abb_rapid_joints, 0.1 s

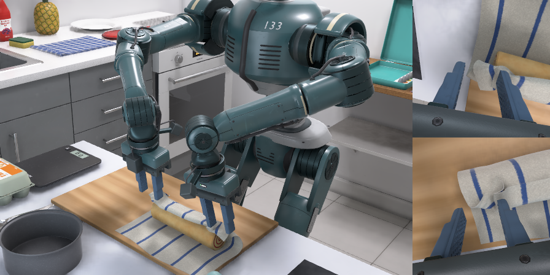R joints 88 -1 -105 54 -76 84 -127, 510 17 92, -17 -3 -99, -1 100 -3, 41. L joints 95 32 -114 78 -80 83 -137, 509 227 93, -16 14 -98, -2 -99 -14, 41. Torso joints 405. Base. Camera 1241 810 692, -70 -60 -40, -66 75 3
T_ROB_R: MoveAbsJ [88.0,-1.2,-105.2,54.0,-75.8,83.8,-126.9], vmax, fine, tool0;
T_ROB_R: g_MoveTo 40.5;
T_ROB_L: MoveAbsJ [94.8,32.0,-113.8,77.6,-80.4,82.6,-137.3], vmax, fine, tool0;
T_ROB_L: g_MoveTo 40.6;
Set_torso [405.1];
Set_base [0.0,0.0,0.0];

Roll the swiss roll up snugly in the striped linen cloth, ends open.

T_ROB_R: MoveAbsJ [88.7,1.3,-104.3,58.1,-75.1,82.2,-120.7], vmax, fine, tool0;
T_ROB_L: MoveAbsJ [95.7,33.6,-113.3,79.8,-79.8,82.3,-133.0], vmax, fine, tool0;
Set_base [0.0,0.1,0.0];
